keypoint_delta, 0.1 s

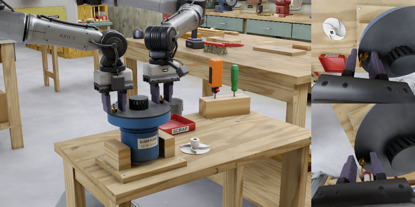R -118 337 1166, 0 100 0, 91 0 42, 32. L 12 336 1249, 1 100 -1, -91 0 -41, 28. Base. Camera 526, 0 27 96, 100 2 0

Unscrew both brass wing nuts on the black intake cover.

R500500499484500519514499480 L499500498483501519519499483 B500500500
